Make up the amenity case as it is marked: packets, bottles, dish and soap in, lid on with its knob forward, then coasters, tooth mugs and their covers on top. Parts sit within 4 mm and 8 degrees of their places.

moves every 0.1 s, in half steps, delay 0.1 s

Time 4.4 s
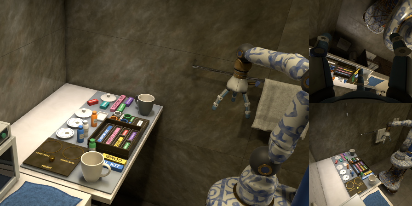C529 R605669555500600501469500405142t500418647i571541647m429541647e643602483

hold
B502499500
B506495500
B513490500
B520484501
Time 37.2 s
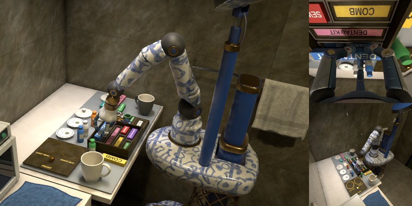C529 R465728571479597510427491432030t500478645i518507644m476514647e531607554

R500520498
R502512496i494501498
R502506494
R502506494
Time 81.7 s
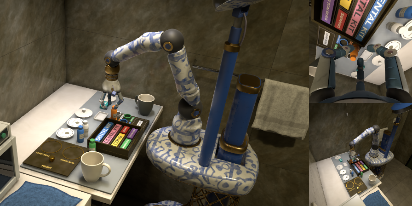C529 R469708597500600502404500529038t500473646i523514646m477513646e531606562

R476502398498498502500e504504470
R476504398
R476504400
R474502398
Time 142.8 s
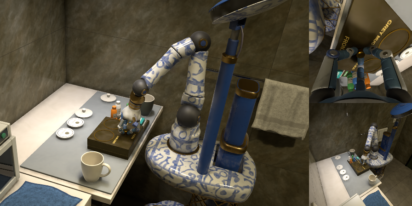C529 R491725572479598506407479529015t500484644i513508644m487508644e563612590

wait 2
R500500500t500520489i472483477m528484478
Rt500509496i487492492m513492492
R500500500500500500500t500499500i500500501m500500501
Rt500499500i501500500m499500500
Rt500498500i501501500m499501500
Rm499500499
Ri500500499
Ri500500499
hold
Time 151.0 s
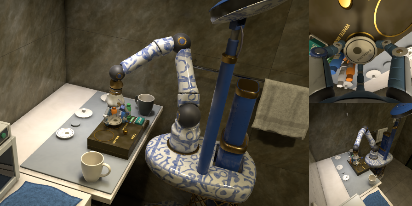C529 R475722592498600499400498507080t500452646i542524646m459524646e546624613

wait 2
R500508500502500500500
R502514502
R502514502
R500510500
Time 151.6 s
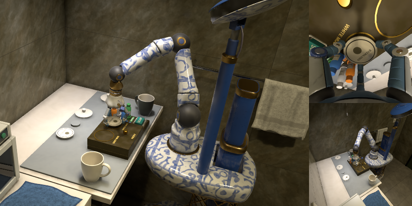C529 R475724592498600500400498507080t500452646i542524646m459524646e545624613

R500506498
hold
hold
hold
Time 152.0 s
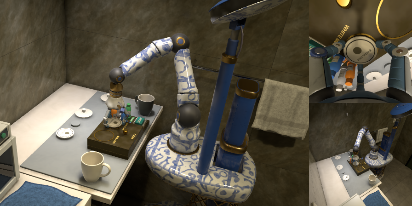C529 R475726592498600500400498507080t500452646i542524646m459524646e545624614

Rt500503500i495498500m505498500
Rt500499500i500500501m500500501
Ri501500500m499500500
Rt500498500i501501500m499501500
Rt500498500i502501499m498501499
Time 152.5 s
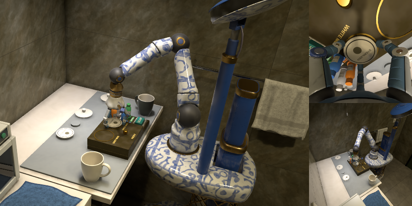C529 R475726592498600500400498507083t500451646i543525647m457524647e545624614

Rt500497500i502501500m498501500
Rt500497500i503502500m497502500
Rm497502500
hold
Rt500499500
R500492500
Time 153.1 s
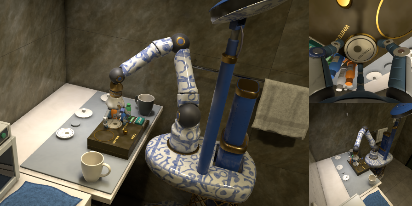C529 R475726592498600500400498507090t500447647i546527647m454527647e545624614

R500476500
R482468497500504500500t500497500i503502500m497502500
R452468491500512500500
R423478485500518500500
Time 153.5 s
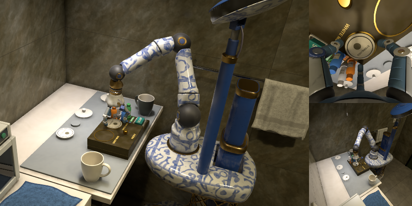C529 R474721591498600500400498508093t500446647i547527647m453527646e545624613

R407494480500522500500
R399506477500524500500
R395508477500526500500
R395508479500526500500
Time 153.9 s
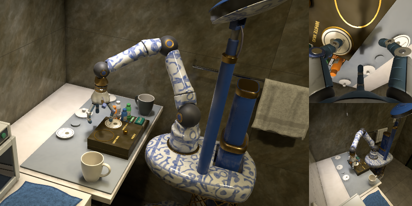C529 R455719588499600500403499523097t500444647i549528647m451528646e529630612

R395510479500524502500
R395514477500524502500e413566482
R397518477502524504500e413580482
R411536482502522502500e425582481
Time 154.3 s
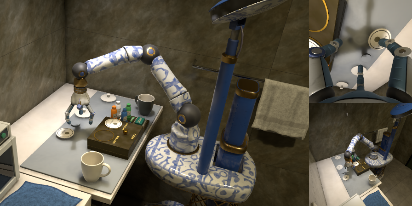C529 R433721583500600499409500541097t500444647i549528647m451528646e509642608

R435556488500516502500e441578488
R460556493500510504500e464558500
R482540497
R496522500
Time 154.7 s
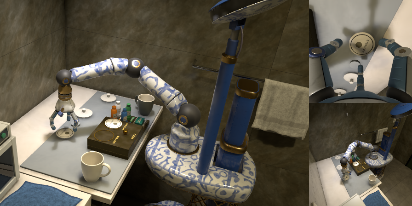C529 R418731581500600500415500552097t500444647i549528647m451528646e495659606

R500512500
R500506500
R500504500
hold
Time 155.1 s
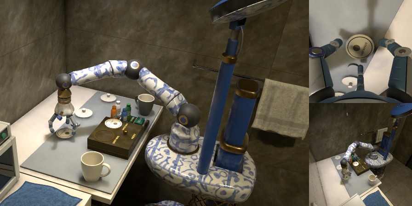C529 R418735581499600500415499552097t500444647i549528647m451528646e495660606

hold
hold
R502512502
R504524504498502498500t500501500i498499500m502499500
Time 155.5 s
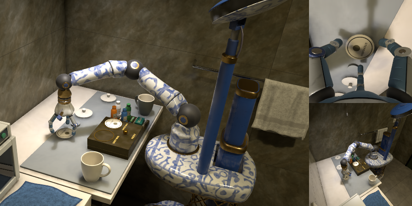C529 R417735581499600500415499552097t500444647i549528647m451528646e495660606

R502528502t500505500i495497500m505497500
R500524500t500501500i499499500m502499500
R500514500t500503500i497498500m504498500
Rt500499500i501501500m499501500
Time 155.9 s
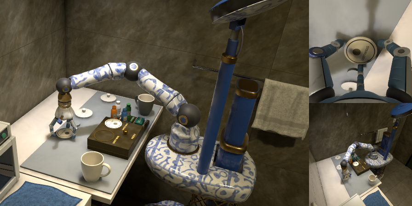C529 R418741581500600499415500553091t500446647i546527647m454527646e494663607

Rt500499500
Rt500501500i498499500m503498500
Rt500504500i496497500m504497500
Rt500505500m504497500
Rt500505500i496497500m504497500
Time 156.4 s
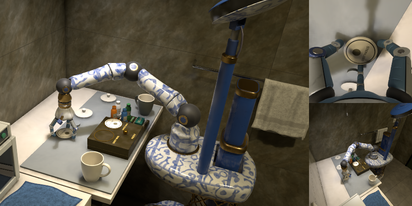C529 R418741581500600499415500553087t500448647i545526647m456526646e494663608

Rt500505500i496498500m504498500
Rt500501500i498499500m502499500
Rt500504499i493496499m507497499
Rt500506499i491495499m509495499
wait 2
R500478500
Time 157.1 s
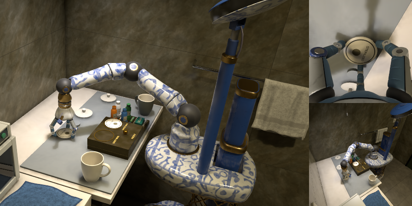C529 R418741581500600499415500553080t500452646i542524647m459524646e494663608

R504454498
R516432495
R533422490
R555430482
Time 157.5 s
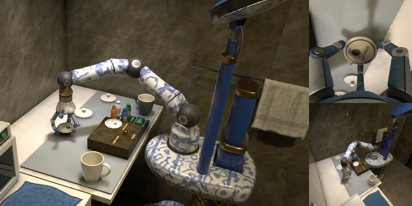C529 R420730580499600499415500553080t500452646i542524647m459524646e496658607

R576446477
R588462474
R592474472
R594480472
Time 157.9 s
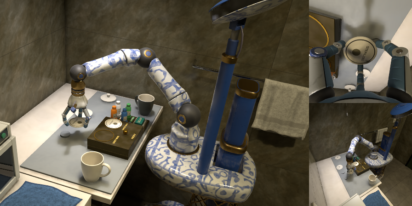C529 R436720575499600499415499553080t500452646i542524647m459523646e507645611

R596484472
R596486470
R592490470
R578508475
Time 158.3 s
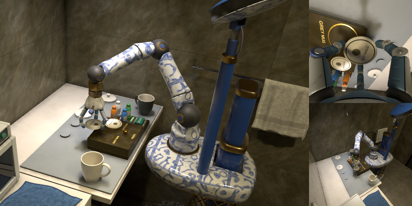C529 R456716568498600500415499553080t500452646i542524647m459523646e522634612

R559526482
R533528490
R512520497500498498500
R502514500
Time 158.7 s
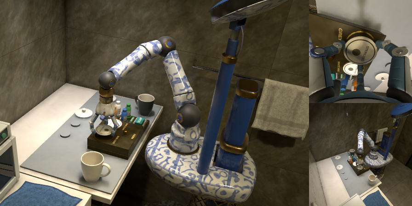C529 R467720565499600499415499553080t500452646i542524647m459523646e529629611

R498508500
R500504500
R500502500
hold
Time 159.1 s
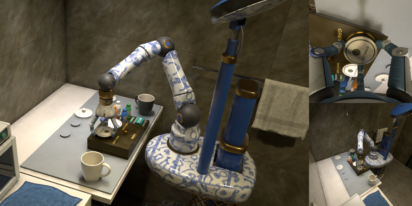C529 R467722565500600500415500552080t500452646i542524647m459523646e528630611

hold
R500508500498502500500
R502516500
R502516500
R502512500500500502500
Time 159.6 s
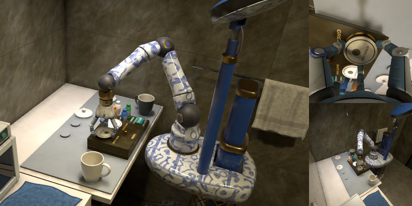C529 R467724565500600499415500553080t500452646i542524647m459523646e527630612

R500506500
hold
hold
Rt500503500i496497500m504498500
Rt500501500i500500501m501500500
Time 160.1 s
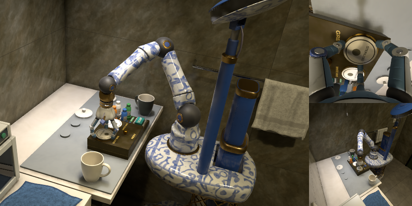C529 R467726565499600499415500553080t500452646i542524647m459523646e527630612

Rt500499500i501501500m499501500
Rt500498500i501501500m498501500
Rt500497500i501501499m498501500
R500500500t500497500i502501500m497501500
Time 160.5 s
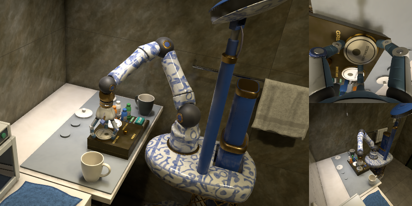C529 R467726565499600499415500553084t500450646i544525647m457525646e527630612

Rt500497500i503502500m496502500
Rm497502500
hold
Rt500499500
R500492500
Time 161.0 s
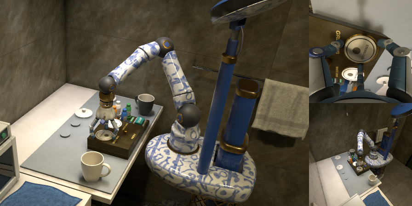C529 R467726565499600499415500553091t500447646i546526647m454526646e527630612

R500476500
R505456512500508500500t500495500i505503500m495503500
R516438531500522500500t500492500i507504500m493504500
R531442554500538498500e574470501
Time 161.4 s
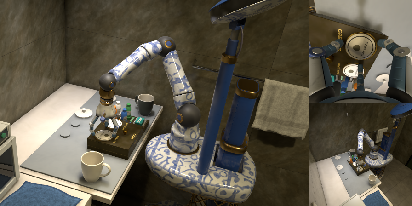C529 R467721566499600499416500555094t500445646i548527647m453527647e530629611

R543462577500554498500t500496500e584470501
R550480591500564498500e590472498
R552488596500568498500e587478492
R552492596500568498500e579484489
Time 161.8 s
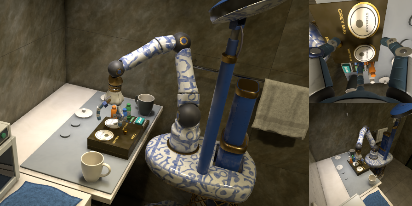C529 R476712581498600499442500582107t500438647i553530647m447530647e548622611

R552492596500568498500e573486485
R552492596500566498500e565488482
R552492596500566498500e557492482
R552492596500568498500e549494481
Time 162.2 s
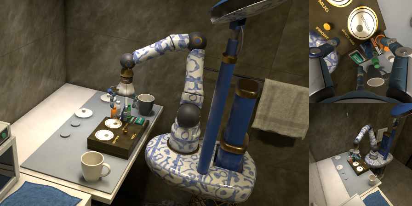C529 R487710602498600499489501599107t500438647i553530647m447531646e565619608

R552492596502568498500e539494478
R552492596502566498500e529494478
R550492595502568498500e519494479
R550492595500568498500e511494483
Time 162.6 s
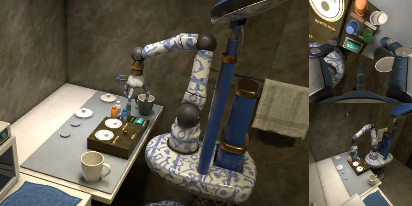C529 R499708622499600499539502592107t500438647i553530647m447531646e574618604

R552492598500566498500e505496488
R548500591502562498500e500500498
R543516581502556498500
R528526556502540498500
